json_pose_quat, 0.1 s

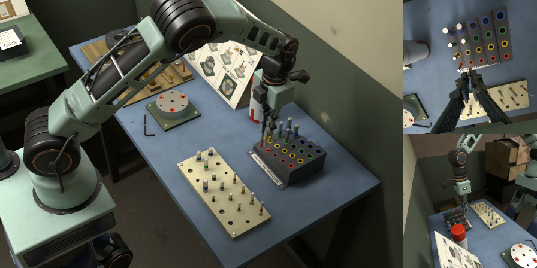R 572 -19 114, 0 1 -100, 0 -100 -1, 6. Base. Camera -52 -704 1080, 35 58 -74, 85 -52 -1
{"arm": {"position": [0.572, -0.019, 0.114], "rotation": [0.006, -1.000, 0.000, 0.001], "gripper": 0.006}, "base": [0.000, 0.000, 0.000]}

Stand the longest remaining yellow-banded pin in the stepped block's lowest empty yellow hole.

{"arm": {"position": [0.608, -0.023, 0.106], "rotation": [0.005, -1.000, 0.000, -0.004], "gripper": 0.000}}
